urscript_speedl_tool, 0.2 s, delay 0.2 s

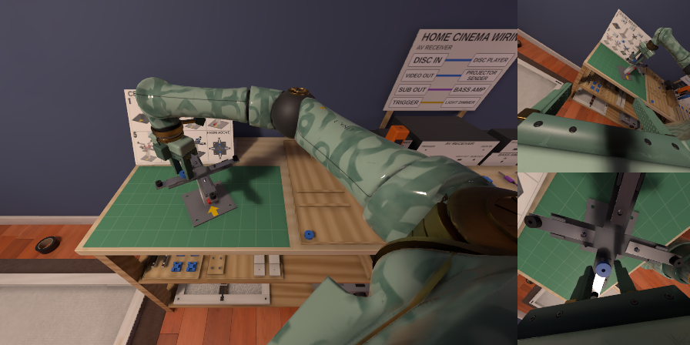R -215 371 405, 0 100 0, 85 0 -53, 37. L -421 217 -149, 1 49 87, 93 -32 17, 110. Base. Head -40 43. Camera 534, 0 68 74, 100 0 0

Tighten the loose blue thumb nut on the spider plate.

speedl(in_tool([0.003, 0.002, 0.002, -0.03, -0.03, -2.15]), a=5) # right
rq_move(170) # right
speedl(in_tool([0.000, 0.000, 0.000, 0.00, 0.00, 0.00]), a=5) # left
rq_move(0) # left
set_base([0.000, 0.000, 0.00])
set_head([0.00, 0.00])
